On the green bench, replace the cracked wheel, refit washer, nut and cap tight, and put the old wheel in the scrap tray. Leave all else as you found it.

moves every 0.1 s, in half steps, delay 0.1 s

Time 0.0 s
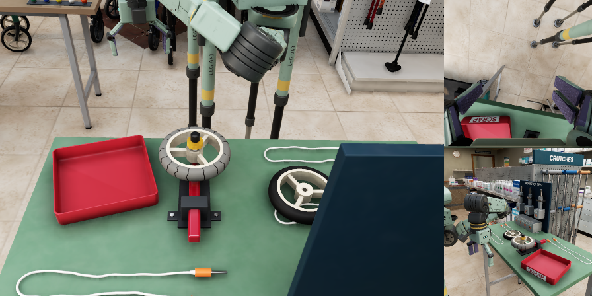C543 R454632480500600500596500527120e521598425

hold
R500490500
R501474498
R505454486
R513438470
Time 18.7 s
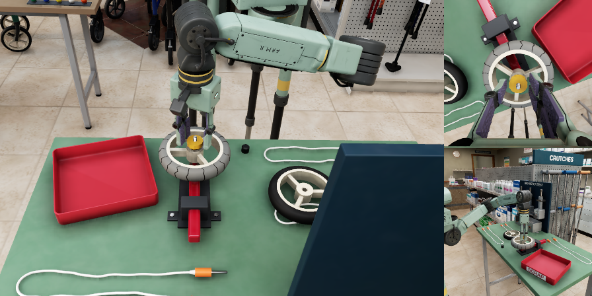C543 R493637404500600500418500557042e576602428

R500500500500614500500e500500500
R500500500500614500500e502498501
R500500500500612500500e503504500
R500500500500612500500e502498501
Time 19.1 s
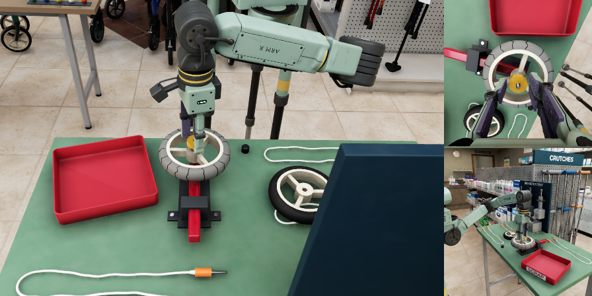C543 R493637404500600500489500599042e576602429

R500500500500610500500e500500500
R500500500500612500500e500494503
R500500500502614501500e500502500
R500500500500612500500e500498500
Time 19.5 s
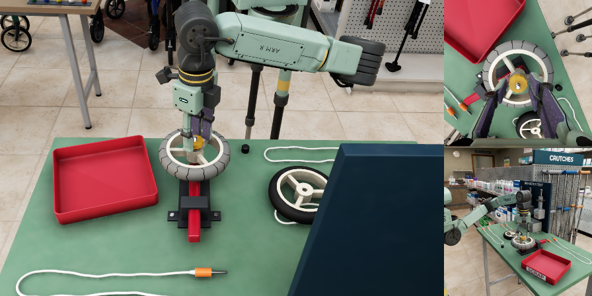C543 R493637404500600500566500576042e576602429

R500500500500614500500e498502499
R500500500500612500500e499496502
R500500500500612500500
R500500500500612500500e500498500
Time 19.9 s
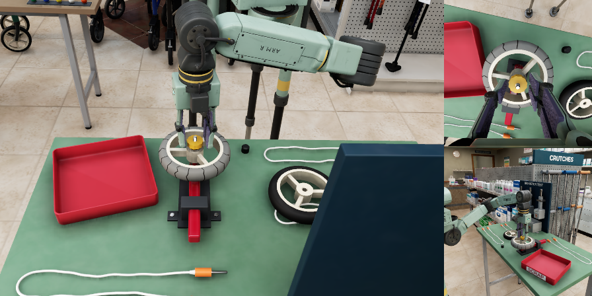C543 R493637404500600500600500502042e576603428

R500502500500614500500e498500499
R500500500500614500500e500492503
R500500500500610500500
R500500500500590500500e495512494
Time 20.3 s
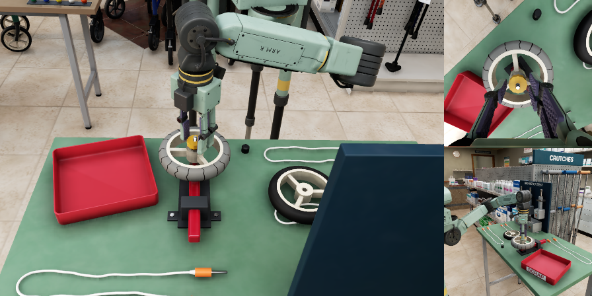C543 R493637404500600500569500427042e576603428

R500500500500568500500
R500500500500538500500
hold
hold
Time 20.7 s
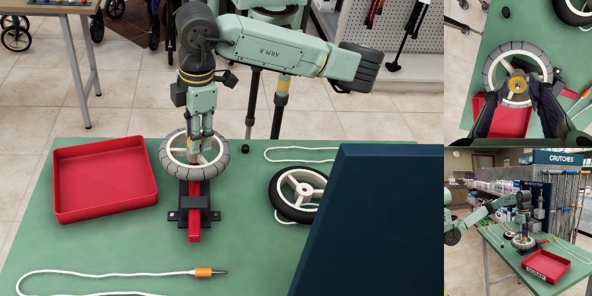C543 R493637404500600500542500409042e576605427

R500500500500500500488
hold
hold
hold
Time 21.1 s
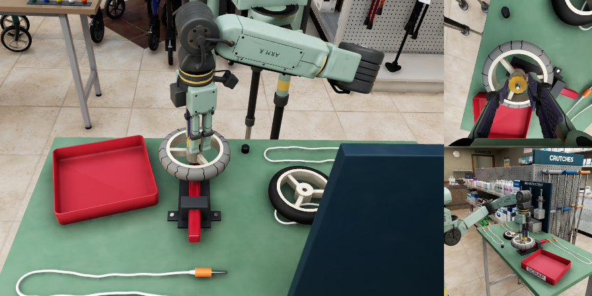C543 R493637404500600500542500409033e576605427

R500500500498494499500
R500500500500474500500
R500500500500448500500
R500500500500420500500
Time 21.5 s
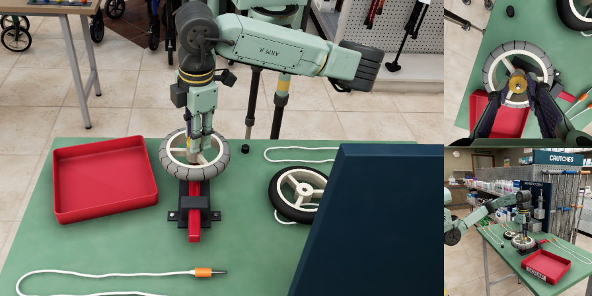C543 R493637404500600500559500419033e576604428

R500500500500398500500
R500500500500390500500
R501500498500390500500
R501500498500388500500e500472513
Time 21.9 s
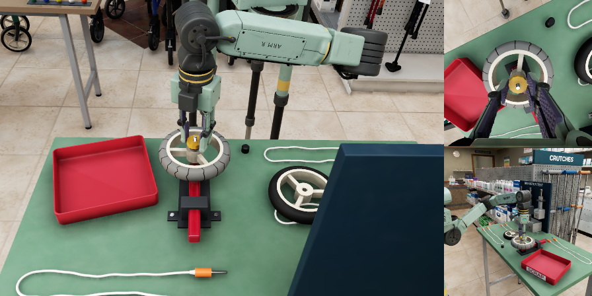C543 R493637404500600500599500485033e577596432

R501500498500388500500e500484507
R500500500500388500500e500496503
R501500498500388500500e499496502
R501500498500390500500e500504497
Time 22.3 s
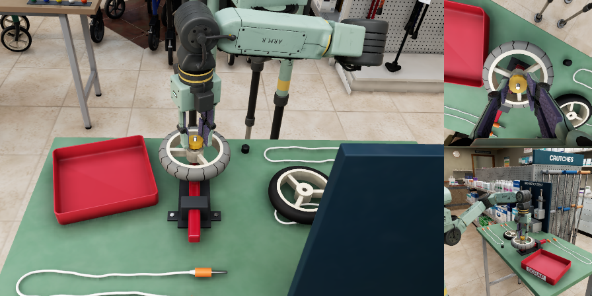C543 R493637404500600500578500563033e577594433

R501500498500388500500e499496502
R501500498500388500500e497500500
R501500498500386500500e500500500
R501498498500386500500e500504497
